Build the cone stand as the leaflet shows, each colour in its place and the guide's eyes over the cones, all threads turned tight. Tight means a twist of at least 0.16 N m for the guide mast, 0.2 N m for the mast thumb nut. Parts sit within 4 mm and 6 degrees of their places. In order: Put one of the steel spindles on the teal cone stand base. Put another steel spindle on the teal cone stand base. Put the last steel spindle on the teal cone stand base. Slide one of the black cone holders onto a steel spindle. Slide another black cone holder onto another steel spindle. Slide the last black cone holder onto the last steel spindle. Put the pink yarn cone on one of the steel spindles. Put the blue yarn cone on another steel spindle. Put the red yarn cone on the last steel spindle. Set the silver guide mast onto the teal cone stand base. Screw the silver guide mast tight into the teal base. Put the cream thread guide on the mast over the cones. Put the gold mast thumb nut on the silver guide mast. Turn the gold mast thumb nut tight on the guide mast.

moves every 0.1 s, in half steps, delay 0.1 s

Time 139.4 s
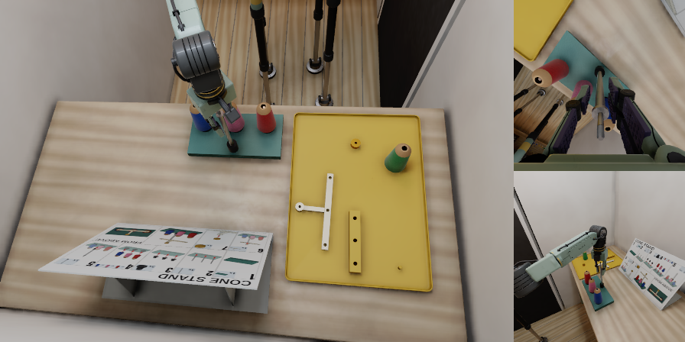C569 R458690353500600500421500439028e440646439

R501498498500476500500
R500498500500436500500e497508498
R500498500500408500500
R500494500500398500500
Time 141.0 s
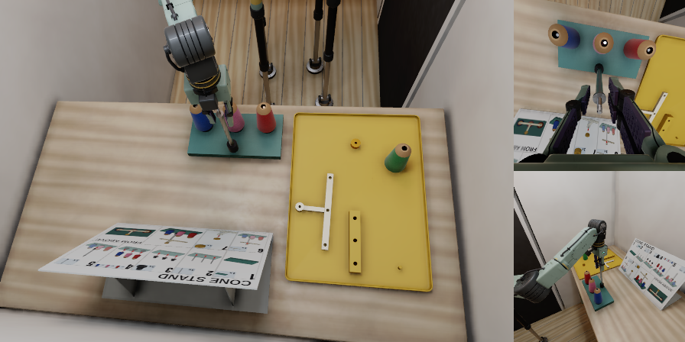C569 R458682353501600499597499526028e438656434

R500488500500398500500e507484500
R499488502500400500500e503500495
R500490500500398500500e503508492
R500494500499396502500e504492498
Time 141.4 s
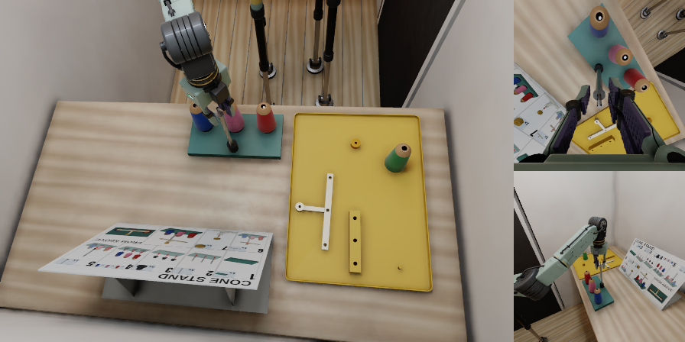C569 R458680353501600500560499580028e439655434

R500496500500398500500e504488505
R500496500500398500500
R501498498500396500500e502508494
R500500500500398500500e502494501
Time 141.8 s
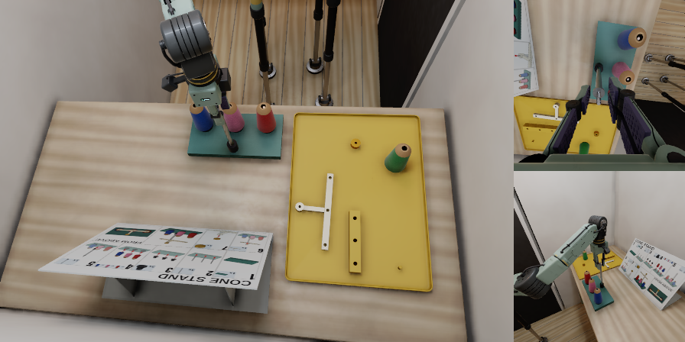C569 R458679353501600501476499597028e440654433

R499498502500398500500e501490506
R499498502500400500500
R500500500500422500472e499506497
R499502497500460500500
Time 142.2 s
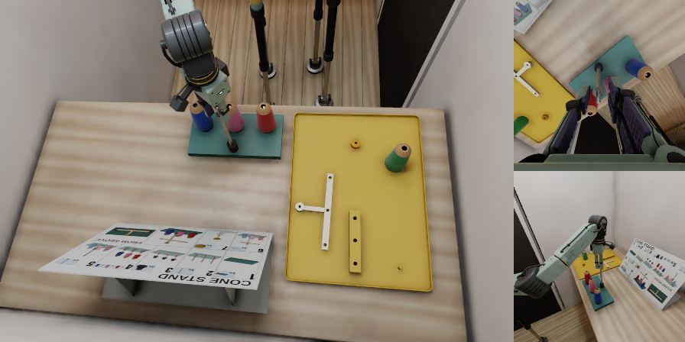C569 R458678353500600501422500563028e440654433

R500500500
hold
hold
hold
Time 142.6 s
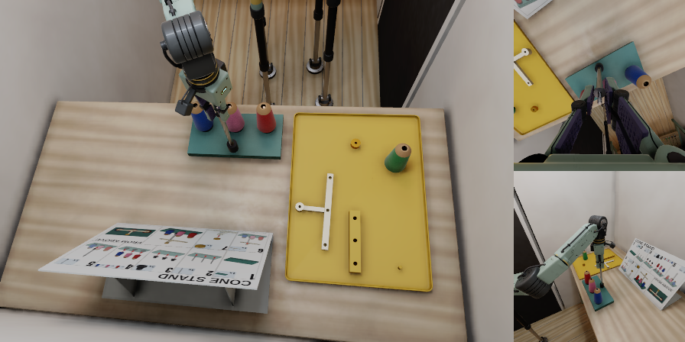C569 R458679353500600501416500555016e440654433

hold
hold
R499500502500524500500
R499500502500564500500
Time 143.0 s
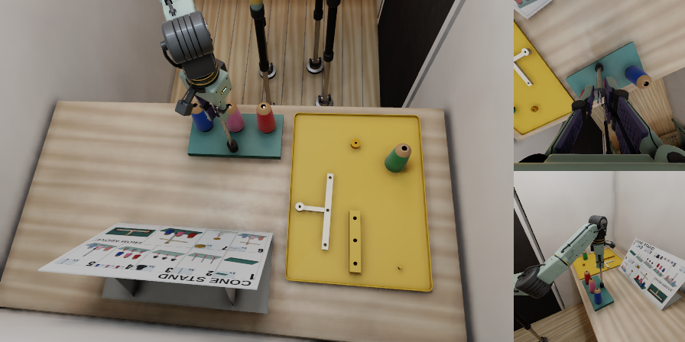C569 R458679353500600501420500561016e440654433

R499500502500594500500e501486510
R499500502500604500500
R499500502500604500500e501486510
R499500502500604500500
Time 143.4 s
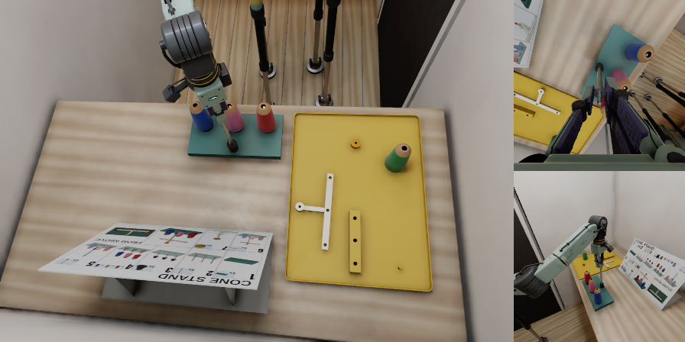C569 R458679353501600500471500596016e441652434

R499500502500604500500e503480509
R499500502500602500500
R499500502502604501500e505480510
R500500500502604501500
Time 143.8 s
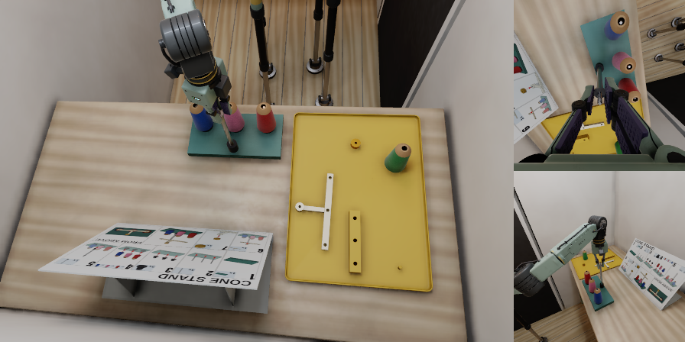C569 R458679353501600499547500589016e441649436

R500500500500604500500e506478509
R500500500500604500500
R500500500500600500500
R500500500500600500500e500500500
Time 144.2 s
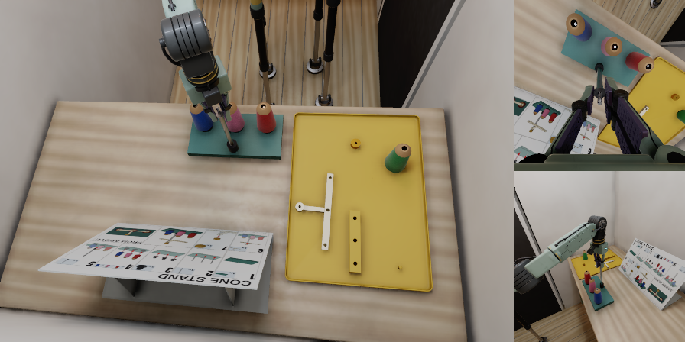C569 R458679353501600499595500530016e442645438

R500500500500604500500
R500500500500604500500e498504499
R500500500500602500500
R500500500500604500500
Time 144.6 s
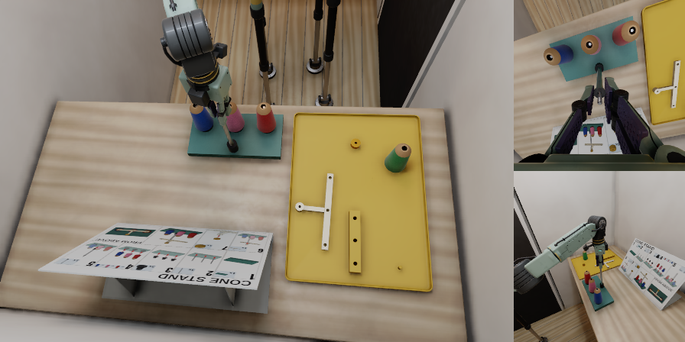C569 R458679353500600499589500454016e442645438

R500500500500602500500e500502500
R500500500500600500500
R500500500500604500500
R500500500500604500500e501502498
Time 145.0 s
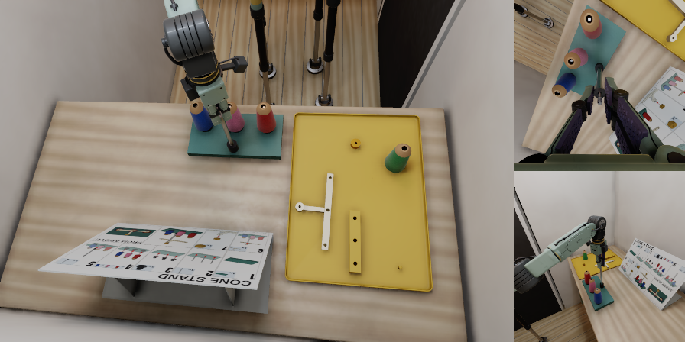C569 R458679353499600499522500402016e443644438

R498500499500602500500
R498500499500600500500e499502497
R499500502500602500500
R499500502500604500500
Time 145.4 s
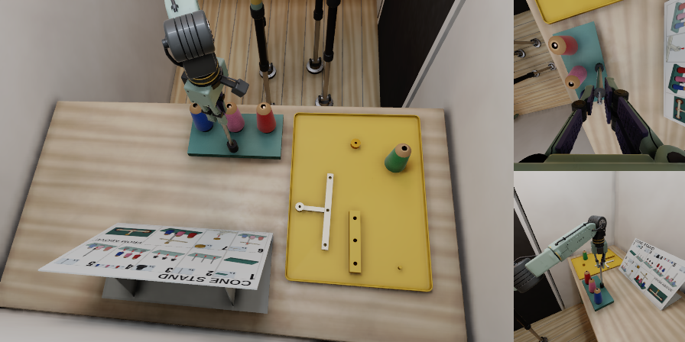C569 R458679353499600500456500410016e443644438

R498500499500578500500
R497500501500540500500
hold
hold
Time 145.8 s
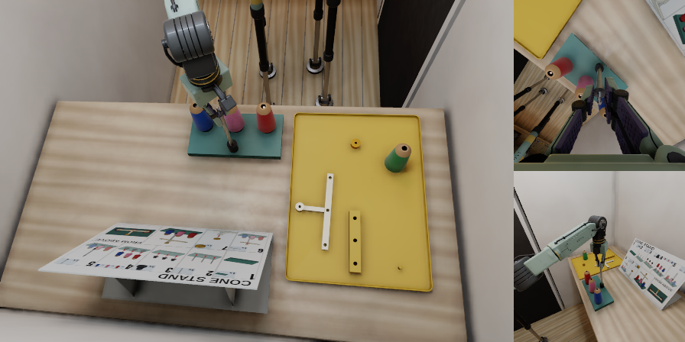C569 R458679353500600500421500439016e443643438

R499500502500500500512
hold
hold
hold
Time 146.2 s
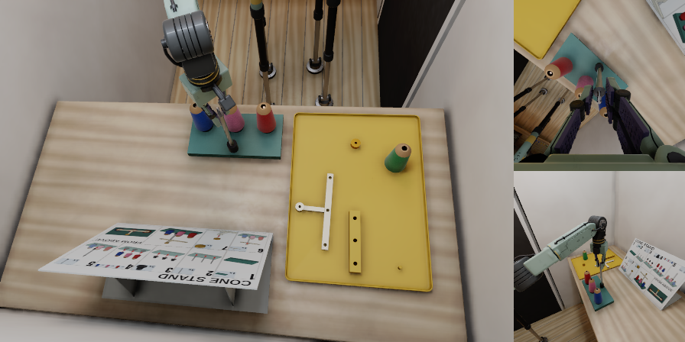C569 R457679353499600500420500440023e443643438

R501500498
hold
R500500500500492500500
R500500500500456500500
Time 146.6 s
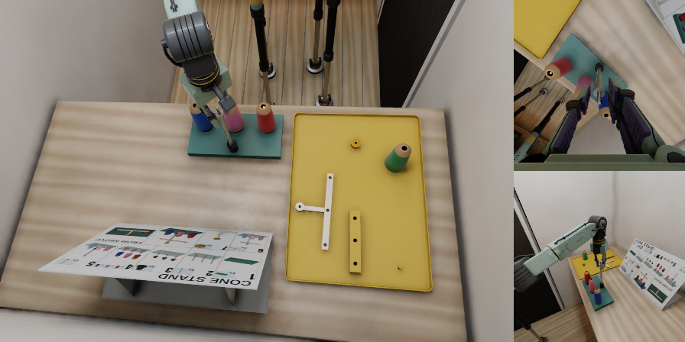C569 R458679353500600500422500437028e443643438

R500500500500418500500e493516496
R500502500500402500500
R500500500500398500500e493516496
R500500500500396500500
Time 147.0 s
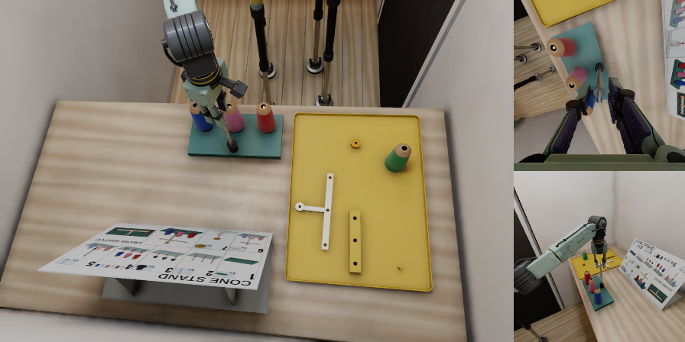C569 R458679353500600500479500402028e442647437

R500500500499398502500
R500500500500398500500e494518494
R500500500500398500500
R500500500500398500500e497514493
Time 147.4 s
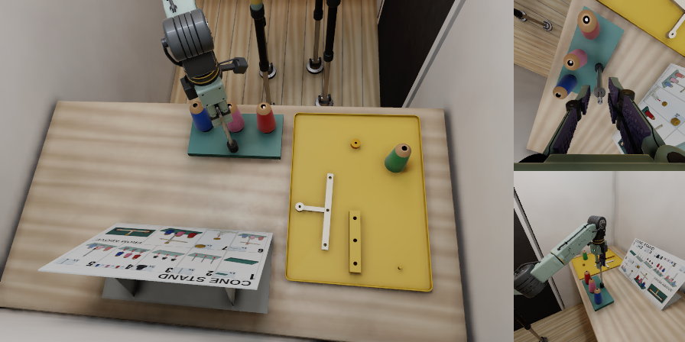C569 R458679353500600499545499411028e440650436

R500502500500398500500
R500500500500398500500
R500500500500398500500e498514492
R500500500499396502500
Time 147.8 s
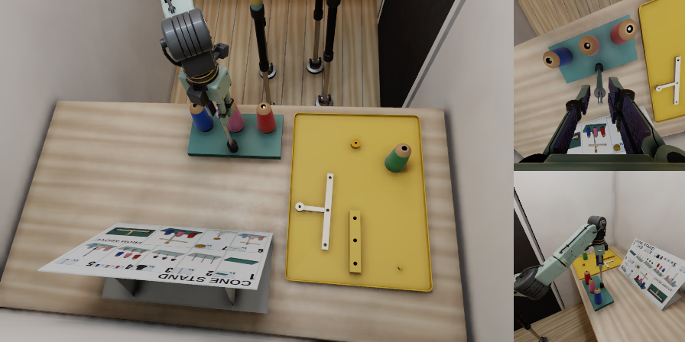C569 R458679353501600499595499468028e439654434

R500500500499396502500e501496503
R500502500502396501500e505486503
R500500500500398500500
R501500498500398500500e500510493
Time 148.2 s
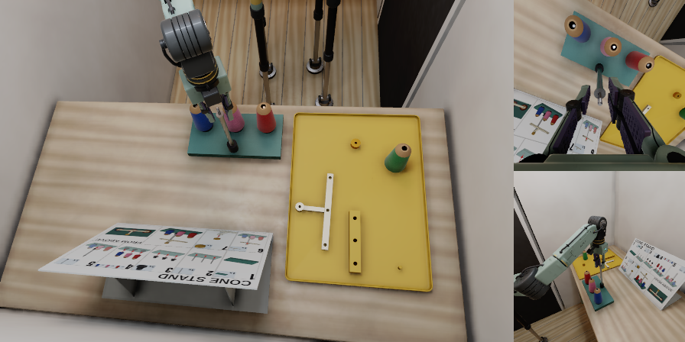C569 R458679353501600499585499552028e440654434

R500500500500398500500e502496501
R500500500500396500500e502488504
R500498500500398500500
R500500500500400500500e501510491
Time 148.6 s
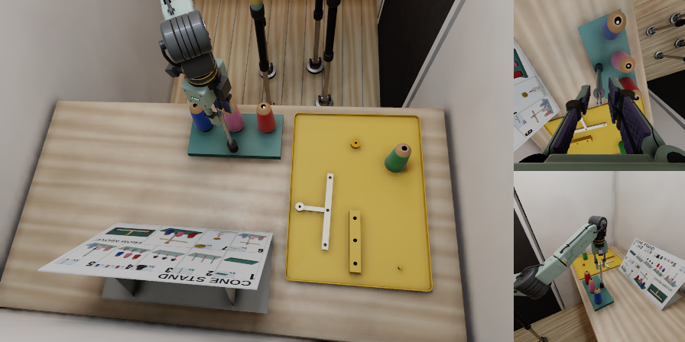C569 R458679353501600500534499594028e440654434

R500502500500398500500e502498501
R500500500500398500500e503488507
R499498502500398500500
R500500500500396500500e499508497
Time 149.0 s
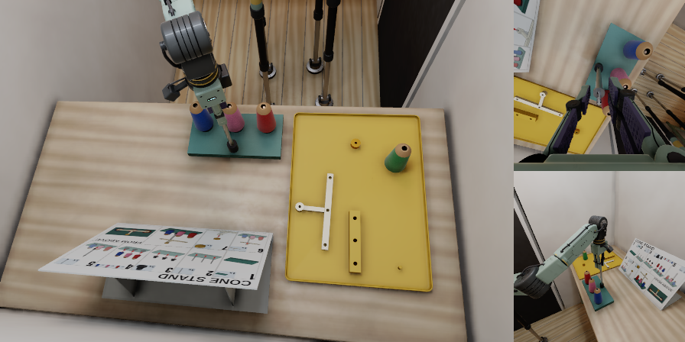C569 R458679353501600501458499591028e440653433

R500500500500406500472e500500500
R500500500500440500500
hold
hold
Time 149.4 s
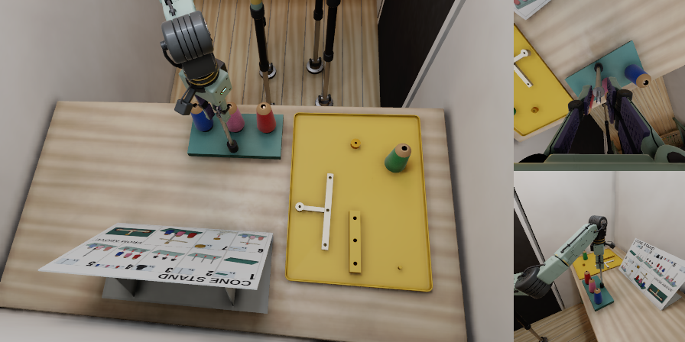C569 R458679353500600501417499555020e440654433

R497500501500500500500
hold
hold
hold
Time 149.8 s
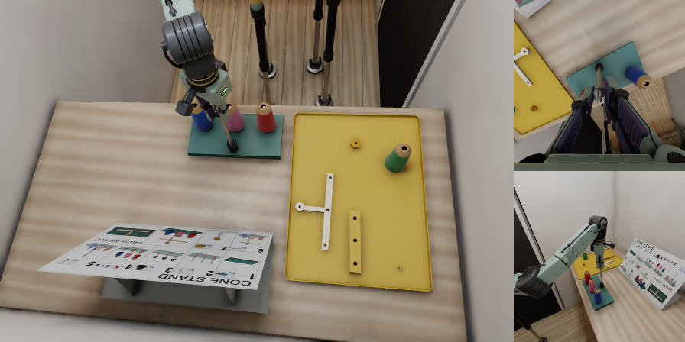C569 R458679353500600501416500555016e440655433

R497500501500508500500
R497500501500544500500e501488510
R497500501500582500500
R497500501500600500500
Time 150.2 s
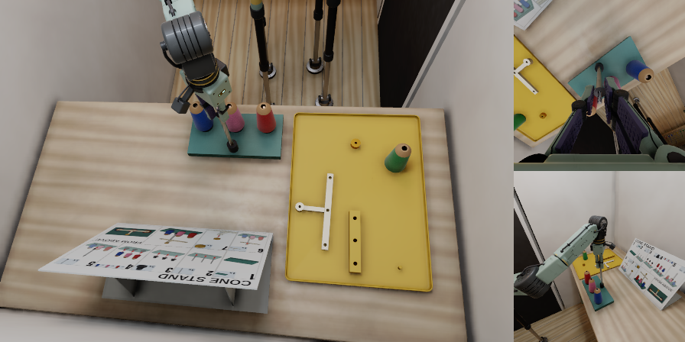C569 R458679353501600501431500572016e440653433

R497500501500604500500e501484510
R497500501500604500500
R499500502502604501500e504480512
R499500502502604501500
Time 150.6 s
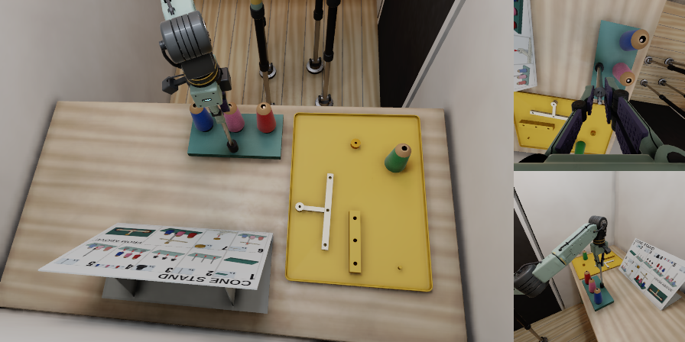C569 R458679353502600500500500600016e441651435

R499500502502606501500e505480510
R499500502502606501500
R499500502502606501500e507480512
R499500502500604500500
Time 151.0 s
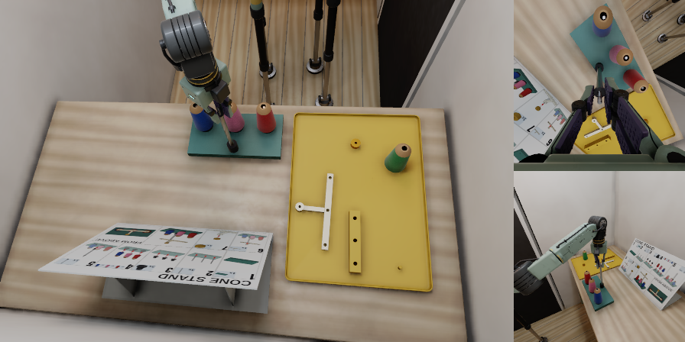C569 R458679352501600499577500564016e442646437

R499500502500604500500e500496504
R499500502500602500500
R499500502500602500500
R499500502500606500500e498502499
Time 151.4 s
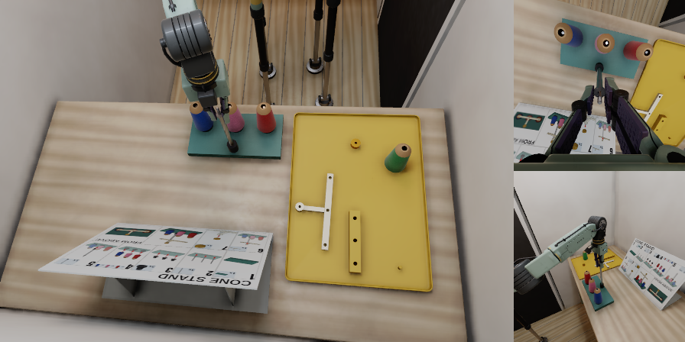C569 R458679352500600499600499492016e442644438

R499500502500604500500
R501500503501602498500
R502500501501602498500e501500498
R500500500500602500500
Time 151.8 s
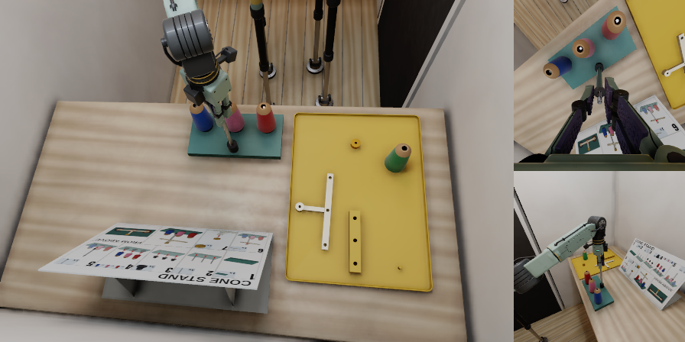C569 R458679353500600499572499431016e442644439

R500500500500604500500e501500498
R500500500500604500500
R500500500500602500500
R500500500500600500500e500506496
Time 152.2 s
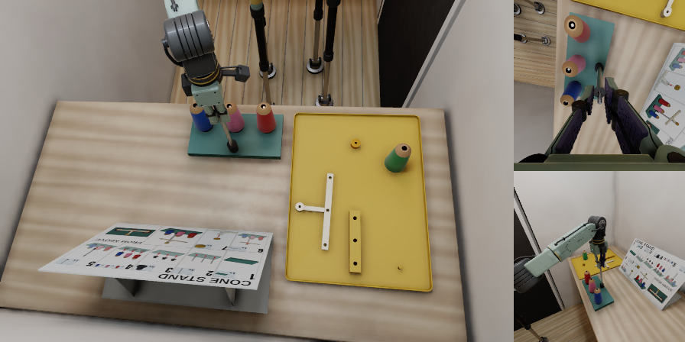C569 R458679353499600500494499400016e443643438

R500500500500602500500
R500500500500604500500
R500500500500598500500
R500500500500560500500
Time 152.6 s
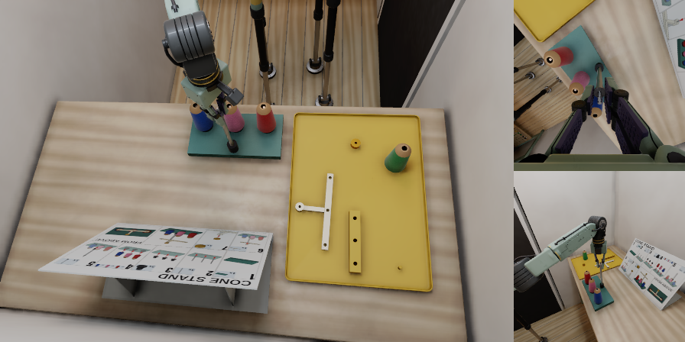C569 R458679353499600500433500426016e443644438

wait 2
R500500500500500500500
hold
R500500500500500500512
hold
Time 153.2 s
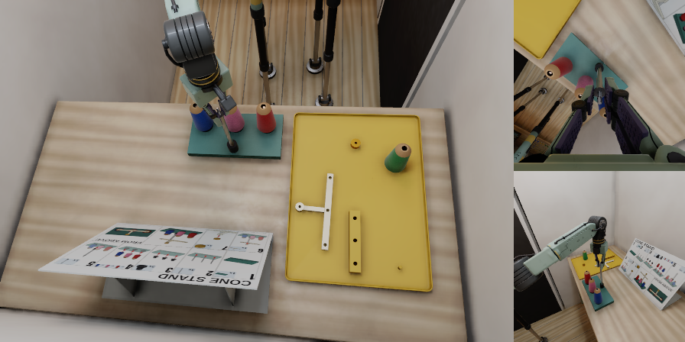C569 R458679353499600500421500439016e444643438

hold
hold
R500500500500492500500
R500500500500456500500e497504498
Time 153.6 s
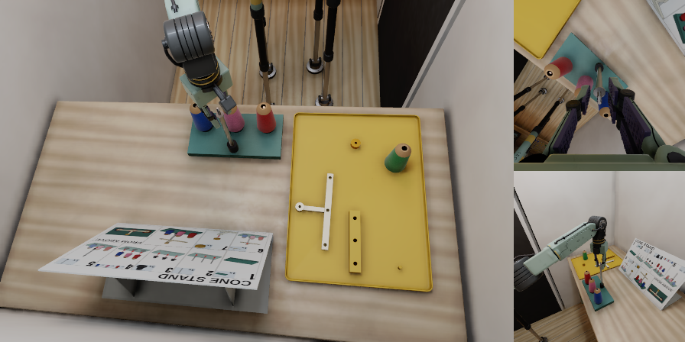C569 R458679353499600500421500439028e444643438

R500500500500418500500
R500500500500404500500e492518495
R500502500500398500500
R500500500500396500500e493516496
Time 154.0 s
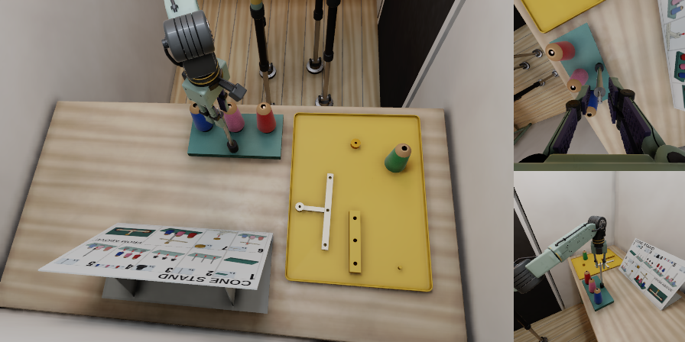C569 R458679353499600500460500408028e442645438

R500500500500396500500
R500500500500396500500
R500500500500398500500e495518492
R501500498500398500500
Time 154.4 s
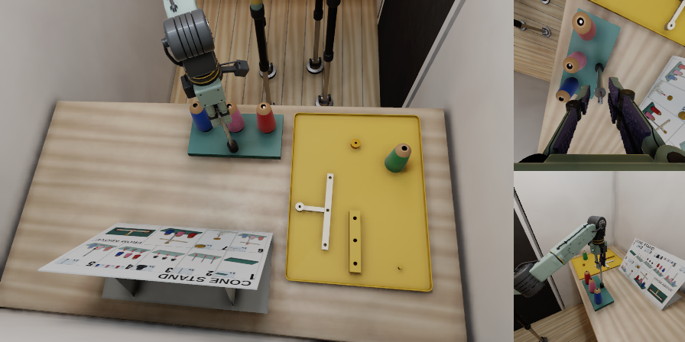C569 R458679353500600499536499407028e440650436

R500500500500400500500e497514493
R500500500500396500500
R498500499499398502500e497512493
R500502500500398500500
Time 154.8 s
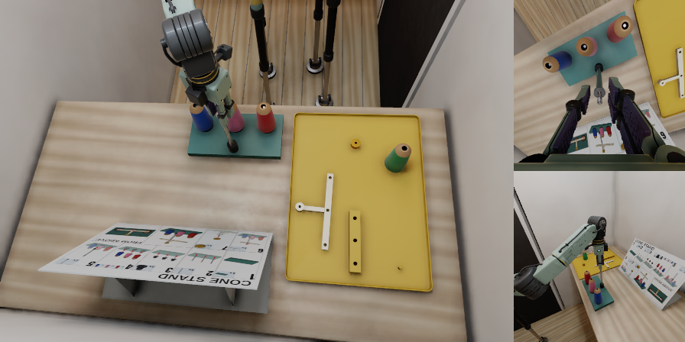C569 R458679353501600499591499459028e440653435

R500500500502396501500e501510491
R500500500500398500500e502490504
R502500501500398500500
R500500500499398502500e499504497
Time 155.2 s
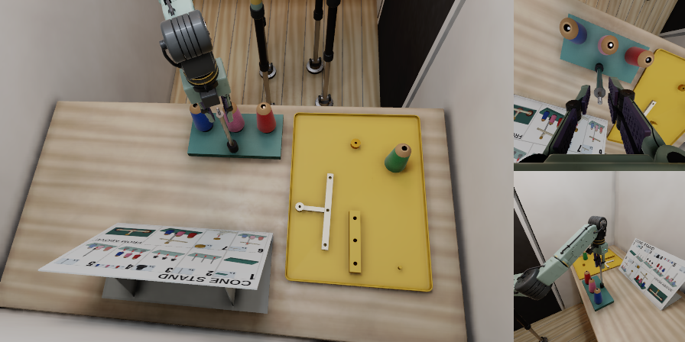C569 R458679353501600500590499544028e440654434

R501502498500398500500
R500500500500398500500e503492502
R500500500500400500500e503486507
R499498502500400500500
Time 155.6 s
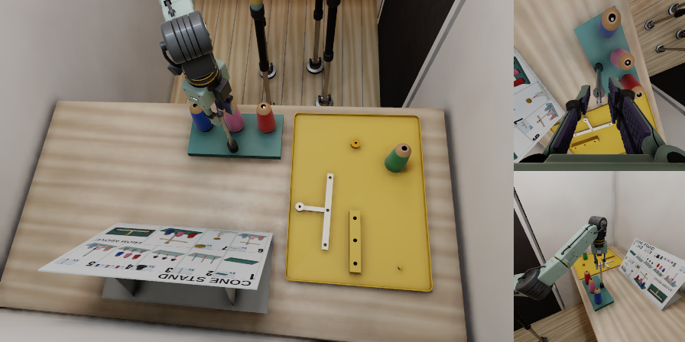C569 R458679353501600500533499594028e440654434

R500500500500398500500e499510494
R498502499500396500500e502492504
R500500500500398500500e504488505
R499498502500398500500
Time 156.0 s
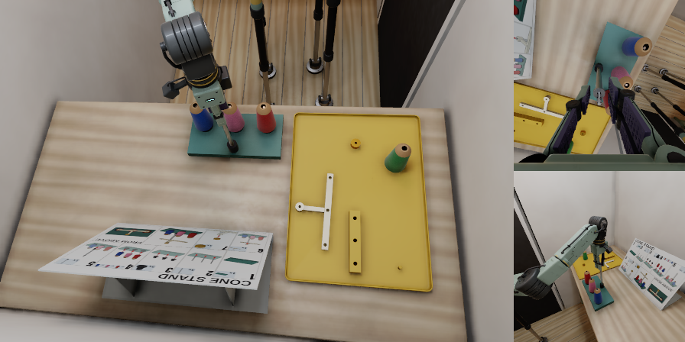C569 R458679353501600501458499591028e440654433

R500500500500404500472e499510494
R500500500500440500500
hold
R500500500
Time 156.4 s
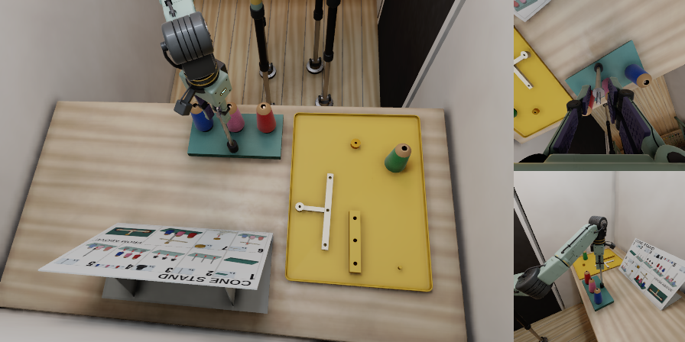C569 R458679353500600501416499555020e440655433

hold
hold
hold
R497500501500500500500
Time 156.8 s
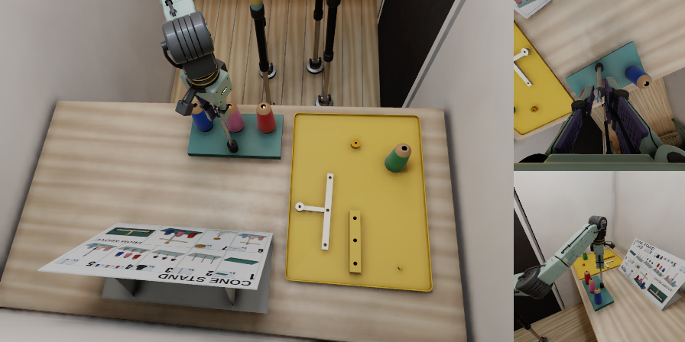C569 R458679353500600501417500555016e440655433

R497500501500508500500
R497500501500544500500
R497500501500582500500e500490507
R497500501500600500500
